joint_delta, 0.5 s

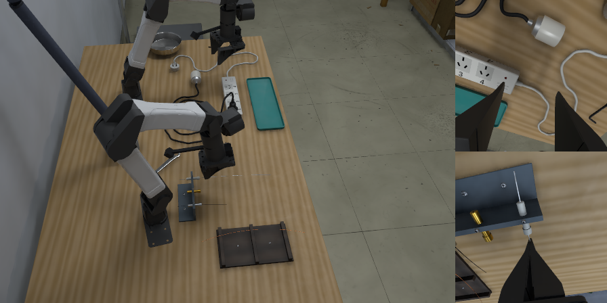R joints 18 -17 133 56 93 26, 231 -234 54, 14 0 -99, 14 99 2, 0. L joints 0 26 75 80 89 3, 398 296 110, -3 -1 -100, -5 100 -1, 75. Camera 75 -1045 1028, 18 67 -72, 96 -27 0

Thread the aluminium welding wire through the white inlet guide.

R512482511503503508500
